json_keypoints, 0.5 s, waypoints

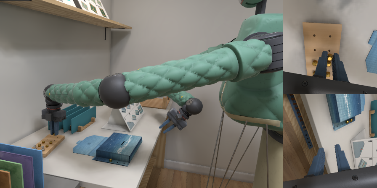R 449 -21 84, 71 -3 -71, 71 -3 71, 24. L 988 162 61, 0 0 -100, -100 4 0, 13. Base. Camera 357 1085 517, 19 -96 -22, -98 -21 5
{"right": {"points": [364.4, -16.8, 168.9, 433.7, -19.8, 68.6, 464.5, -21.2, 99.4]}, "left": {"points": [988.0, 161.9, 181.3, 972.1, 162.6, 61.2, 1004.7, 161.4, 61.3]}, "base": [0.0, 0.0, 0.000]}

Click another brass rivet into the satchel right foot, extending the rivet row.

{"right": {"points": [363.7, -16.4, 169.3, 433.0, -19.5, 69.0, 463.7, -20.8, 99.7]}, "left": {"points": [880.9, 114.3, 205.2, 871.0, 114.6, 85.2, 891.0, 113.9, 85.2]}}
